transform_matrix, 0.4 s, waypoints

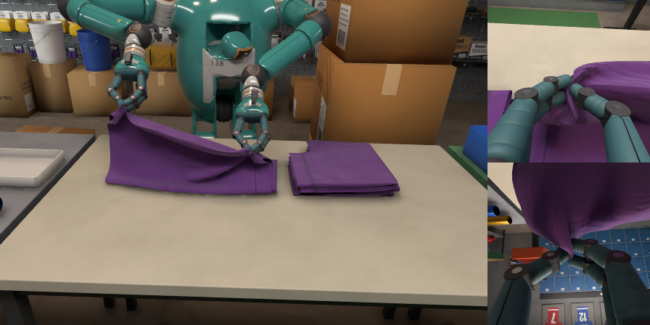R 597 -324 220, 80 -14 -58, 17 98 1, 0, tips 0 -7 142, 12 6 144, -12 5 144. L 689 -10 125, 81 -15 -57, -18 -98 0, 0, tips 0 9 146, 12 -4 148, -12 -9 145. Base. Camera 1556 -178 533, -88 15 -46, 16 99 3
right matrix: -0.572 0.174 0.801 0.597 0.107 0.985 -0.138 -0.324 -0.813 0.007 -0.582 0.220; gripper: 0.000; thumb: 0.000 -0.007 0.142; index: 0.012 0.006 0.144; middle: -0.012 0.005 0.144
left matrix: 0.561 -0.184 0.807 0.689 -0.109 -0.983 -0.149 -0.010 0.820 -0.004 -0.572 0.125; gripper: 0.000; thumb: 0.000 0.009 0.146; index: 0.012 -0.004 0.148; middle: -0.012 -0.009 0.145
base: 0.000 0.000 0.000

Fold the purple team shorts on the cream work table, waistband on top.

right matrix: -0.579 0.174 0.797 0.572 0.109 0.985 -0.136 -0.320 -0.808 0.008 -0.589 0.194; thumb: 0.000 0.016 0.127; index: 0.012 -0.012 0.135; middle: -0.012 -0.012 0.135
left matrix: 0.562 -0.184 0.807 0.674 -0.108 -0.983 -0.148 -0.007 0.820 -0.004 -0.572 0.113; thumb: 0.000 -0.007 0.138; index: 0.012 0.012 0.140; middle: -0.012 -0.003 0.142
